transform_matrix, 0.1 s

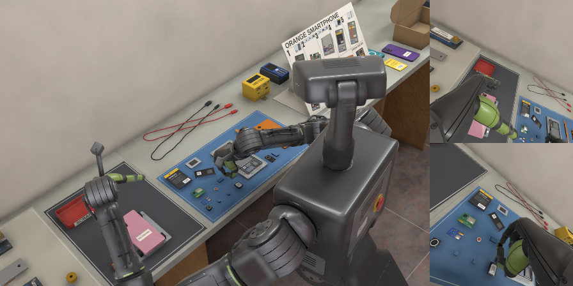R 438 -119 39, -1 1 -100, 97 -23 -1, 2, tips 18 34 106, 19 57 108, 6 45 64, -10 42 58, -22 42 52. L 541 192 228, 3 -83 -56, -88 -29 38, 96, tips 15 12 123, 21 -106 124, 4 -106 125, -13 -107 122, -28 -104 102. Base. Camera -269 730 1148, 49 -57 -66, -80 -60 -8
right matrix: 0.227 0.974 -0.010 0.438 0.974 -0.227 0.009 -0.119 0.007 -0.012 -1.000 0.039; gripper: 0.002; thumb: 0.018 0.034 0.106; index: 0.019 0.057 0.108; middle: 0.006 0.045 0.064; ring: -0.010 0.042 0.058; little: -0.022 0.042 0.052
left matrix: 0.480 -0.877 0.031 0.541 -0.481 -0.293 -0.826 0.192 0.733 0.381 -0.563 0.228; gripper: 0.096; thumb: 0.015 0.012 0.123; index: 0.021 -0.106 0.124; middle: 0.004 -0.106 0.125; ring: -0.013 -0.107 0.122; little: -0.028 -0.104 0.102
base: 0.000 0.000 0.000

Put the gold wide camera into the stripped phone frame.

right matrix: 0.213 0.977 -0.009 0.467 0.977 -0.213 0.020 -0.154 0.018 -0.013 -1.000 0.040; gripper: 0.000; thumb: 0.018 0.037 0.105; index: 0.019 0.052 0.106; middle: 0.007 0.045 0.065
left matrix: 0.480 -0.877 0.031 0.541 -0.482 -0.293 -0.826 0.192 0.733 0.381 -0.563 0.228
